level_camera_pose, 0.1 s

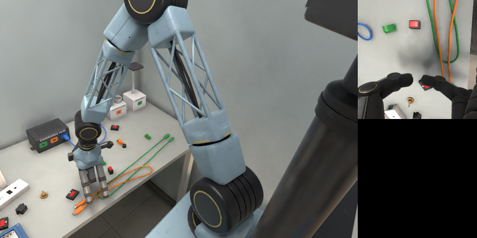R -273 810 693, -13 99 9, 56 15 -81, 15, tips 0 -21 158, 30 124 157, 0 18 160, -30 122 159. Base. Camera 879, 7 58 81, 99 -12 0
R432703423487599509556515419015t500500500i500500500m500500500r500500500 B500500500

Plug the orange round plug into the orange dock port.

R435707412494600503551506414016r500503497
